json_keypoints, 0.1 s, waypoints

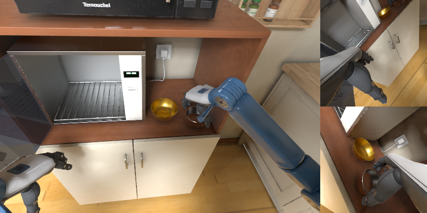R 690 -129 854, 14 -23 -96, 89 46 2, 119, tips 21 -4 176, 34 137 178, 9 137 178, -14 58 93, -30 56 84. L 423 439 815, 1 0 -100, -94 34 -1, 136, tips 21 16 175, 30 -149 177, 6 -149 178, -18 -150 173, -40 -147 146. Camera 166 146 1445, 70 -13 -71, -12 -99 6
{"right": {"points": [673.6, -101.0, 969.9, 627.9, -160.7, 853.3, 751.9, -97.0, 855.4], "thumb": [21.3, -3.9, 176.3], "index": [33.6, 136.8, 177.8], "middle": [8.7, 136.9, 177.9], "ring": [-13.7, 57.6, 93.5], "little": [-30.1, 55.7, 84.4]}, "left": {"points": [421.4, 439.3, 934.5, 349.5, 465.9, 813.6, 496.4, 412.7, 815.5], "thumb": [21.4, 15.5, 175.3], "index": [29.9, -148.5, 176.9], "middle": [5.7, -149.1, 177.9], "ring": [-17.8, -149.9, 172.6], "little": [-39.9, -147.1, 145.8]}}

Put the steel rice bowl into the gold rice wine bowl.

{"right": {"points": [673.3, -101.1, 969.2, 631.1, -159.8, 852.3, 749.5, -97.1, 854.9], "thumb": [21.3, 1.1, 176.3], "index": [33.6, 131.8, 177.8], "middle": [8.7, 133.9, 177.9], "ring": [-13.7, 57.7, 93.6], "little": [-29.4, 55.3, 84.6]}, "left": {"points": [421.3, 439.2, 934.3, 349.4, 465.9, 813.4, 496.3, 412.7, 815.3], "thumb": [21.3, 15.5, 175.3], "index": [29.9, -148.5, 177.0], "middle": [5.6, -149.0, 177.9]}}
